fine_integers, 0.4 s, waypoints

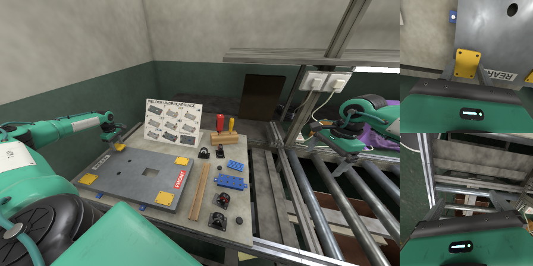R 639 -182 264, 0 -1 -100, 82 58 0, 110. L 392 804 77, 0 0 -100, -96 -30 0, 53. Base. Camera 116 33 640, 69 41 -59, 51 -86 0
63880,-18214,26393,14450,27855,-85,11000,39230,80392,7671,-25269,18613,44,5291,0,0,0

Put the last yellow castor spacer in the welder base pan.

63839,-18231,26424,14448,27848,-69,11000,39316,80370,7371,-25258,18594,39,4193,-3,3,1
